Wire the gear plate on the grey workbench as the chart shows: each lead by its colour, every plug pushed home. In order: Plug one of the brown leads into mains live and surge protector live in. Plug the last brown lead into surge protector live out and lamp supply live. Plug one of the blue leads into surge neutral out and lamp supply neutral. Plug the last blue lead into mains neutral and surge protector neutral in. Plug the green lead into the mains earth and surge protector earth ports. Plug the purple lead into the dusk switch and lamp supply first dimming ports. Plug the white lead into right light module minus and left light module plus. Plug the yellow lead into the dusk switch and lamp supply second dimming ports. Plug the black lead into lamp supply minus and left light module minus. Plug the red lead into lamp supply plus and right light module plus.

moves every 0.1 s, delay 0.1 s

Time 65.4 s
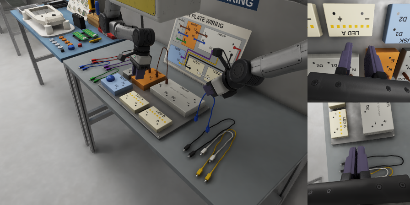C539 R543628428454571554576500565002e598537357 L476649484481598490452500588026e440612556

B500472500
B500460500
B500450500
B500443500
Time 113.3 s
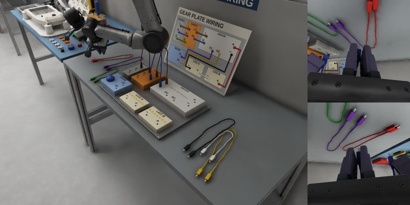C539 R424653555509589545402500519011e498616509 L405653578546589499502500600011e344602649

B500463500
B500452500
B500448500
B500452500
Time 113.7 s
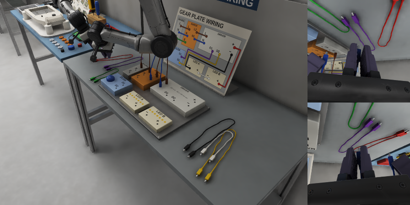C539 R435653541509589545402500519011e507616498 L416653564546589499502500600011e353602638

B500463500
B500478500
hold
hold
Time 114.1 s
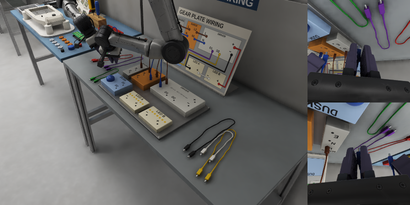C539 R445653530509589545402500519011e518616485 L426653553546589499502500600011e364602625

hold
hold
hold
hold
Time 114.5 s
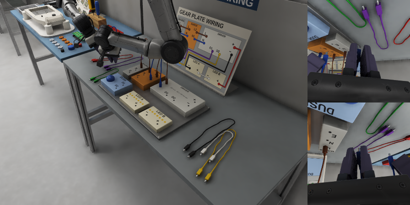C539 R444653531509589545402500519011e517616485 L425653554546589499502500600011e364602625

hold
R506501497e503497488 L506501496
R513501493e508493477 L514502491
R523502487 L526503483500500499500
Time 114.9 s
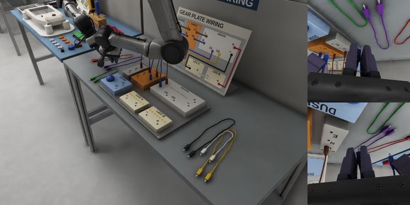C539 R444653531509589545402500519011e518615483 L426653554546589499502500600011e365603624

R532504483 L535504478
R539505480e533474469 L541505475e530524471
R541505479e531469462 L543505474500499499500e534523470
R541506481e530467468 L543505475e534520470
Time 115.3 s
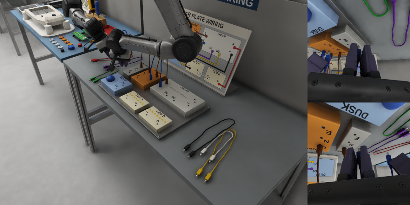C539 R460655522509589545402500519011e529607471 L442655543547588499502500600011e375612614

R538507485501499500500e529469478 L541506478500500499500e533516473
R534509493 L538509487
R528511501 L532511496
R519513506 L522513504
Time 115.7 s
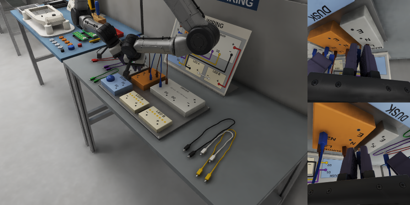C539 R476658517509589545402500518011e541594461 L460659535548588500501499600011e389620603

R511513507 L513514508
R505510504 L505511505
R501506501 L501506502
L500503500
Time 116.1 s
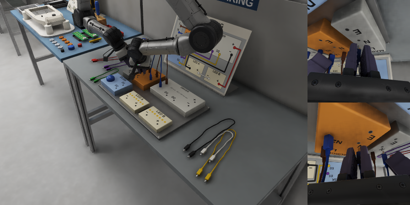C539 R481663520508589545402500518011e543592462 L465664538548588500501500600011e394620603

hold
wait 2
R500500500
R500502501 L500501500
R500504501499500500500 L500503500499500500500
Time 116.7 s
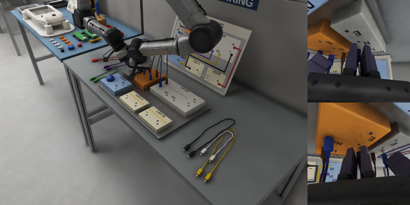C539 R480663520508589545402500518011e543592462 L465665538548588500501500600011e394620603

R500504500 L500505500
R500505500 L500505500
R500505500 L500505499
R500505500e501502504 L500505500
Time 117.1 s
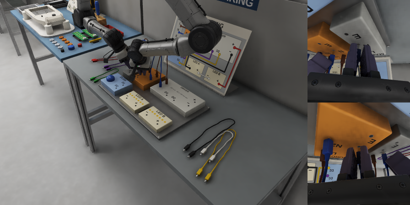C539 R480665520508589545402500518011e543593462 L465666538548588499501500600011e394620603

R500505500 L500505500
R500506500 L500505500
R500507500 L500506500e504500502
R500507500 L500507500
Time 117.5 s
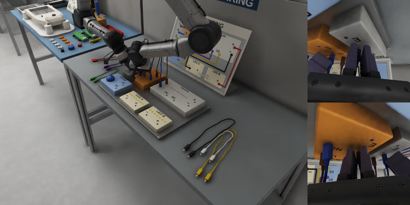C539 R480667520509589545402500518011e543594463 L465668538548588499501500600011e393621603

R500508500 L500508500
R500507500 L500508500
R500500500 L500499500500500500500
hold
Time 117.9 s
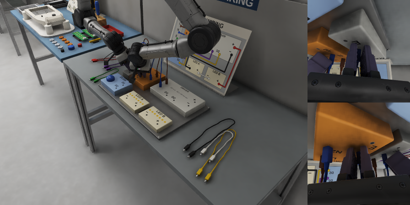C539 R480668520509589546402500518011e542594463 L465669538549587499501500600011e394620603

hold
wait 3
R500500500500500500514 L500499500500500500515
R500500500500500500512 L500499500500500500512
hold
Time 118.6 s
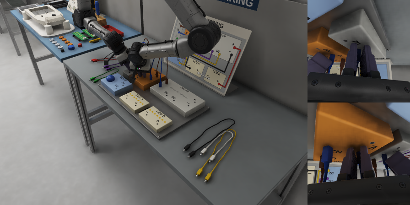C539 R480668520508589545402500518011e542594463 L465669538548588499501500600011e394621603

hold
hold
hold
R499500500 L499500500
R499498497 L496498500
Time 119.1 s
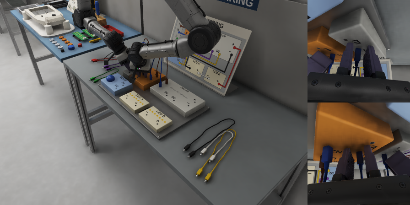C539 R480668520508589545402500518023e542594463 L465669538548588499501501600023e394621603

R498495493 L492495500
R497491486500500500506 L486491500501500500506
R496488481499501500500 L480487501501500501500
R493484480498502501500 L474483501500498503500
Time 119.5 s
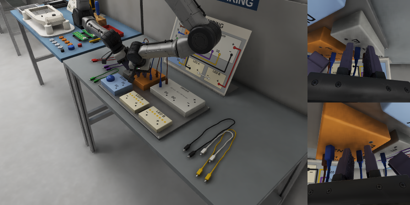C539 R480666517508589545402500518023e542593460 L462667538548588500501500600023e391620604

R488481483495504502500 L471481503500495506500
R482482490490508502497e491509502 L469482506500492511506e481495497
R476485497485512504500e485521513 L468484508499489516497e483495495
R472488505482514506500 L468487511498486520500
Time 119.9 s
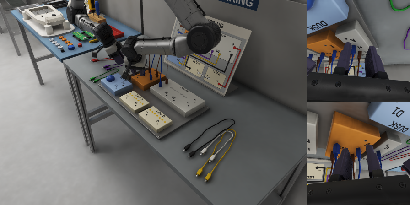C539 R474658509509593536403500525029e540592456 L449659539539592502494500600029e382618604

R470489507481516508500 L468489511496484521500
R470490507481516509500 L468489511495484521500
R471490508482515510500 L469489512495485521500
R473491507483515510500 L470491512494485520500
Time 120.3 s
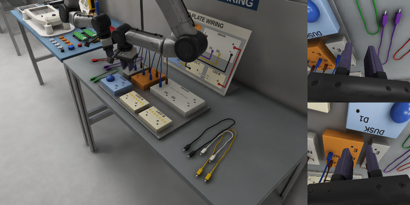C539 R463654511505599511410499545026e529604464 L437654543513599502475501597026e373615600

R477492506485514510500e481514513 L473492511493487517500e483491503
R483495504490510508500 L480494508495490512500
R490497503494506505500 L489497506497494508500
L495499501
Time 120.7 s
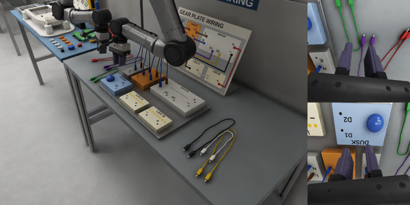C539 R452650514488598486423500564026e521611469 L424649548485599492454500589026e366611601

hold
L501500500500500500500
hold
R499500500 L499500500
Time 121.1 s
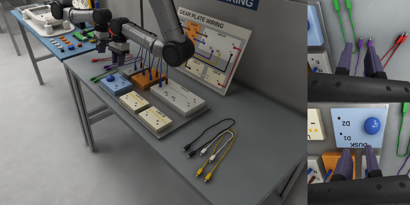C539 R451649514486598484424500565026e520611469 L422649549482598490452500588026e365610601

R497501500498501501500 L497503499498498503500
R495502499496501503500 L493506498496496507500
R491504498494501506500 L488510496493494511500
R487505497491502508500 L484514493490492515500
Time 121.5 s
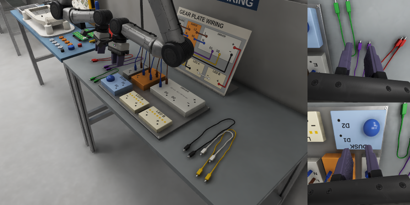C539 R449650514484597481425500566026e519612470 L421650548477596486449500586026e364610600

R482507496489503511500 L481517493488491518500
R480508495488504513500 L480519493487490519500
R480509495487504513500 L479520493486490518500
R480509495487504513500 L479521493486490516500
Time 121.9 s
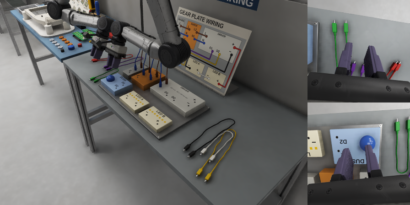C539 R442653512468589467428500569026e515613470 L413658545457583466438500578026e361609598

R483507496489503511500 L481521494488492513500
R486506496491502509500e496502503 L484520494491494510500
R491505497494502507500 L489516496494496506500
R495503498497501504500 L493510498496497503500
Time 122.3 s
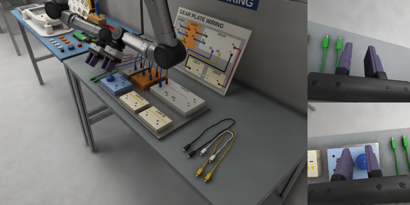C539 R434656510453575455431500573026e512615471 L404667542447565446429500570026e359607597

R497501499 L497505499
R499500500499500501500
hold
hold
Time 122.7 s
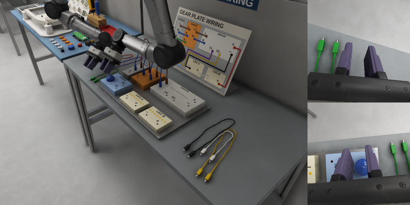C539 R433657509449572453432500573026e511615471 L402670541446561442427500568026e359607597

L503500496499500502500
L507502491497500504500
L513504483494500506500
L516505478492500508500
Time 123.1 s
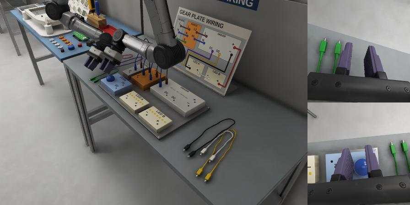C539 R433657509449572452432500573026e511615471 L404670540445559441427500568026e361609595

L514507481492500507500
L509509486494500505500
L503511493
L500510497
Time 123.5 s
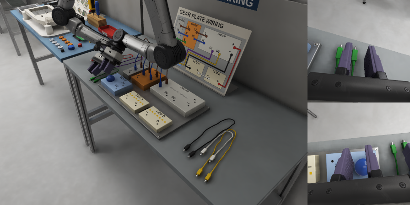C539 R433657509449572452432500573026e511615471 L410673532439546435427500568026e371614588

L499508499
L500505499
L500503499
L500501500
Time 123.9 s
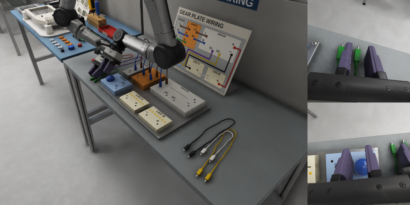C539 R433657509449572452432500573026e511615471 L410677531439545435427500568026e372615587

hold
L500500501500500500474
hold
hold
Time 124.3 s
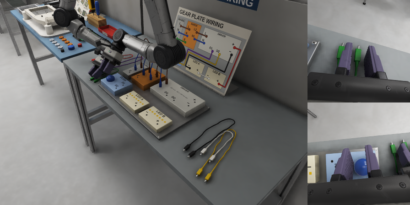C539 R433657509449572452432500573026e511615471 L410677531439545435427500568025e372615587

hold
hold
hold
L500499500
L499496500
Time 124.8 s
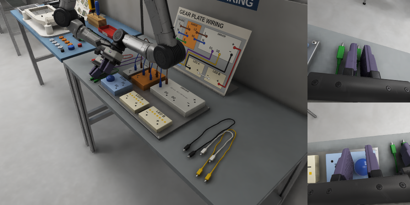C539 R433657509449572452432500573026e511615471 L410677531439545435427500568011e372615587

L498492501500501499500
L496490505500504497500
L493489510500508494500
L490491515499511492500
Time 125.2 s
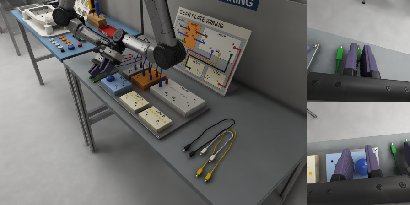C539 R433657509449572452432500573026e511615471 L409674531439547437429501570011e371614588

L487493517499513491500
L487495519498514490500
L488496519498514489500
R500500500 L489497520497514490500
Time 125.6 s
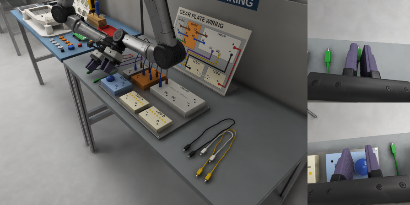C539 R433657509449572453432500573026e511615471 L404671539435555448444512582011e367612596

L490497520497514491500
R498502505 L492497520497514491500
R497505511499499501500 L492497520496515491500
R495510520498498502500 L492497521496515491500
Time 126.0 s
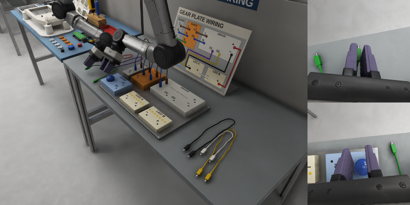C539 R433657510449572452432500573026e511615472 L399669547434563459466523591011e365610606

R492514528497498503500 L493497521495514491500
R491515532497498503500 L495498521495514492500
R491516533497498503500 L496498520495515492500
R492516532497498503500 L497498519495514493500
